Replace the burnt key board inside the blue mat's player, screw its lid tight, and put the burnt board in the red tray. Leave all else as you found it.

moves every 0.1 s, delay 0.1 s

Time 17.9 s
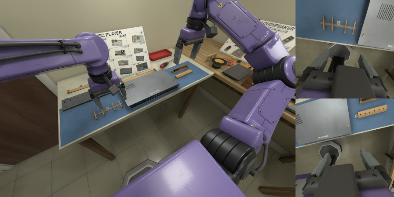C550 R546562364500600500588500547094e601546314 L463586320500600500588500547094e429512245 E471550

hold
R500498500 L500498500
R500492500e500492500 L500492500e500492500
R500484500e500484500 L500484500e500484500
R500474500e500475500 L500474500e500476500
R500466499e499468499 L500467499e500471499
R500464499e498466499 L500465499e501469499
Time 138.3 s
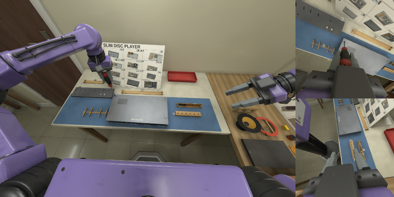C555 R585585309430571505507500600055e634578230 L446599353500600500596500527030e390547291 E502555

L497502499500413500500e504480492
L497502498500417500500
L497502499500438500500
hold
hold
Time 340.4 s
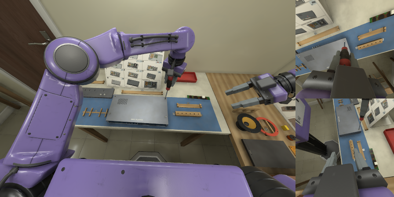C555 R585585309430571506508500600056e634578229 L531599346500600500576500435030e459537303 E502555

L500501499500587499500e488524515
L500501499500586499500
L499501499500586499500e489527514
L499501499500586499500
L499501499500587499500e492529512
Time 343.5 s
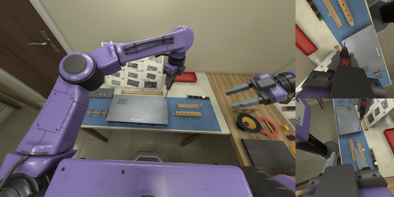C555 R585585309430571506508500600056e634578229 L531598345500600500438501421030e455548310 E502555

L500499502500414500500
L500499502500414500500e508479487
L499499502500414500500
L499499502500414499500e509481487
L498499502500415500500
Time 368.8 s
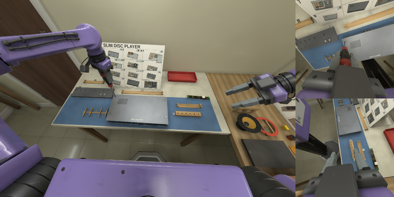C555 R585585309430571506508500600056e634578229 L447599352499600500579501439030e396533286 E502555

L500502499500587499500
L500502499500586499500
L499502499500586499500e487527505
L499502499500587499500
L499502499500587499500
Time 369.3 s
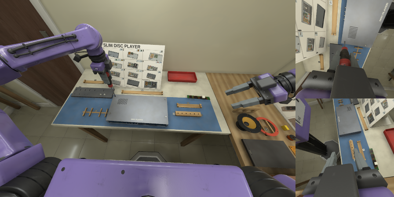C555 R585585309430571506508500600056e634578230 L447599352499600500480500402030e392542289 E502555

L499502500500587498500
L498502500500587498500e492525504
L498502500500587499500
L498502500500587499500
L498502500500583499500
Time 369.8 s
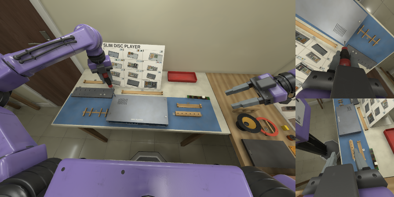C555 R585585309430571506508500600056e634578229 L446599351499600500403499476030e389550291 E502555

L499502500500562499500e496519503
L499502500500538499500
hold
hold
hold
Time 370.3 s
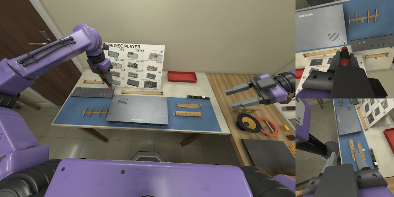C555 R585585309430571506508500600056e634578229 L446599351499600500408499539030e388556292 E502555

L500502500500501499500
hold
L500499500
L500496500500496499500
L500496500500476499500
L501496500500451499500
L502497500500431499500
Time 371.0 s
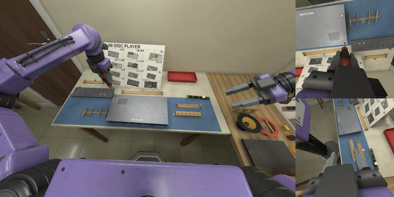C555 R585585309430571506508500600056e634578229 L446598351500600500405500530030e388555291 E502555

L502498500500420500500e504480496
L501499501500416500500
L501499501500415500500
L501499501500415500500e506480495
L501499501500415500500
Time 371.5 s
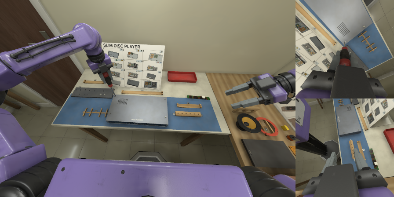C555 R585585309430571506508500600056e634578229 L447598351500600500418500442030e389548290 E502555

L501499501500414500500
L500500502499414500500e509478495
L499499502499414500500
L499500502500414499500
L498499502500414500500e512476493
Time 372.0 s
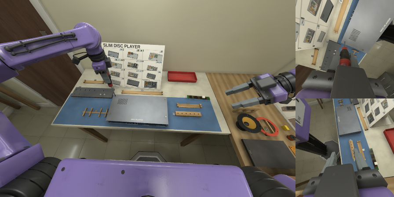C555 R585585309430571506508500600056e634578229 L447598352500600500516500401030e392540288 E502555

L498499501500414500500
L498499501500414500500e515476492
L498499500500414500500
L498499500500415500500e519474491
L498499500500415500500
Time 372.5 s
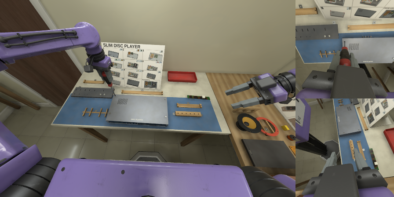C555 R585585309430571506508500600056e634578229 L446598352500600500599500483030e398530285 E502555

L498499499500415500500e524472490
L498499499500414500500
L498499499500414500500e531473489
L498500499500418500500
L499502499500439500500
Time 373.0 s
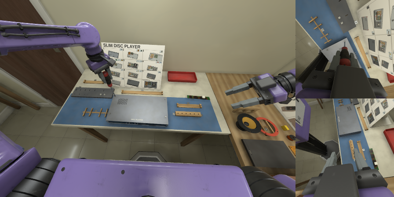C555 R585585309430571506508500600056e634578229 L446598352500600500558500581030e408519281 E502555

L499505500501468500500
L500506500501509500500e493505503
L500504501500544500500e478515507
L501503502500568500500e469523509
L500503502500580499500
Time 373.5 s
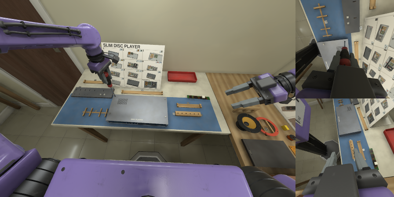C555 R585585309430571506508500600056e634578230 L446599352499600500545500589030e412516280 E502555

L501503502500584499500e467530510
L501503501500586499500
L501503501500587499500e472532510
L501503501500587499500
L501503501500587499500e477532509
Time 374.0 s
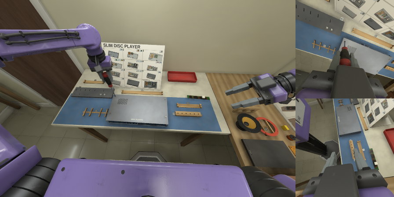C555 R585585309430571506508500600056e634578230 L446599352499600500600501502030e401526284 E502555

L501503500500587499500
L501503500500587499500
L500503499500587499500e483529507
L500503499500587499500
L500503499500586499500
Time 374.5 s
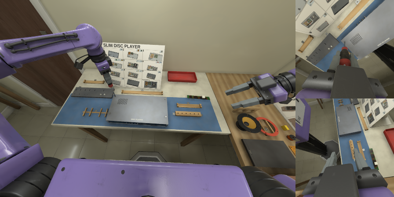C555 R585585309430571506508500600056e634578230 L447599352499600500545500411030e395536288 E502555

L499503499500586499500e487527505
L499503499500587499500
L499503499500587499500
L499503500500587499500e491525504
L498503500500587498500
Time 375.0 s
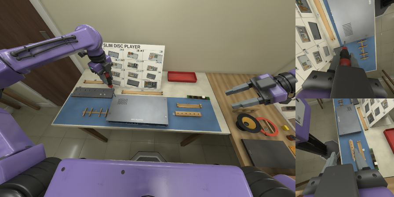C555 R585585309430571506508500600056e634578229 L447599351499600500439499421030e391545290 E502555

L498503500500587498500
L498503500500587498500e493524503
L498503500500583499500
L499503500500562499500
hold
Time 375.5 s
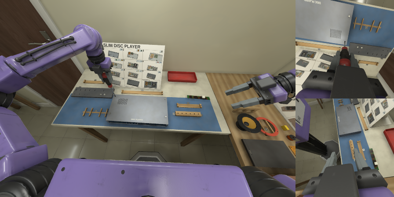C555 R585585309430571506508500600056e634578229 L446599351499600500402499519030e389553291 E502555

L500503500500517499500
hold
hold
hold
L500499501
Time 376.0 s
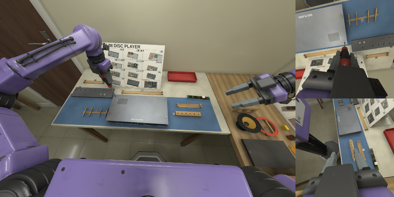C555 R585585309430571506508500600056e634578230 L446599351499600500409499540030e388555292 E502555

L500496501500496499500
L500496500500476499500
L501496500500451499500e501490497
L502497500500431499500e502486496
L502498500500420500500
L501499501500416500500
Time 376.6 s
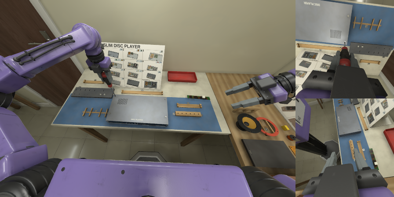C555 R585585309430571506508500600056e634578229 L446598351500600500400500504030e388552291 E502555

L501499501500415500500e505479495
L501499501500415500500
L501499501500415500500
L500499502500414500500e508479496
L500500502500414500500
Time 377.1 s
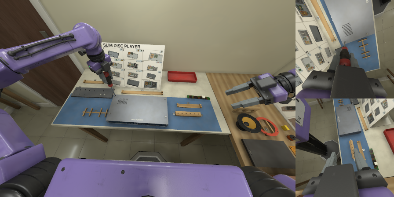C555 R585585309430571506508500600056e634578229 L447598352500600500451500413030e391544289 E502555

L499500502499414500500
L499500502499414499500e511477494
L498499502500414500500
L498499501500414500500e513476492
L498499501500414500500
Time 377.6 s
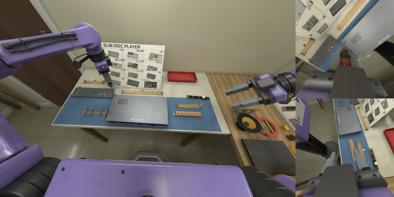C555 R585585309430571506508500600056e634578229 L447598352500600500558500418030e394536287 E502555

L498499500500414500500e517474491
L498499500500414500500
L498499500500415500500e522473490
L498499499500415500500
L498499499500415500500e528473489
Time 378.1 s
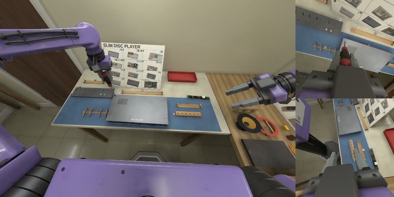C555 R585585309430571506508500600056e634578229 L446598352500600500599500517030e401525284 E502555

L498499498500414500500
L498499499500418500500e532475490
L499502499500439500500
L499505500500468500500
L500506500500509500500
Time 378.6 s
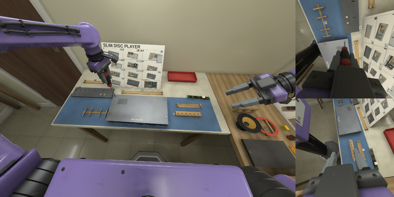C555 R585585309430571506508500600056e634578229 L446598352500600500533500595030e413516280 E502555

L500504501501544500500e480515506
L500503501501568500500e470523508
L500503502500580500500
L500503502500584499500e467530511
L500503502500586499500
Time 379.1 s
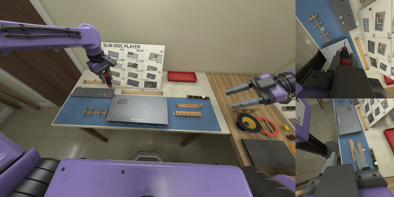C555 R585585309430571506508500600056e634578230 L446599352500600500570500572030e407520282 E502555

L501503502500587499500e471532510
L501503501500587499500
L501503501501587499500e477532509
L501503501501587499500
L501503500501587499500e481530508
